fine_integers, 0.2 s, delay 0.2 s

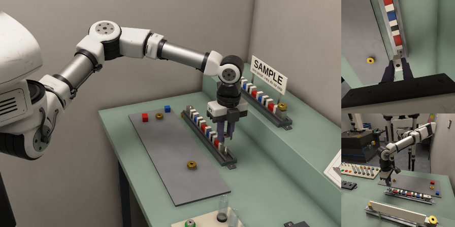R 772 -168 95, 1 -1 -100, 93 -36 1, 20. Base. Camera 5 -752 751, 58 63 -52, 74 -67 1
77177,-16818,9514,25835,17721,23,1977,0,0,0

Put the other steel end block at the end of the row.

77650,-18570,8564,25737,17863,65,1003,22,7,1
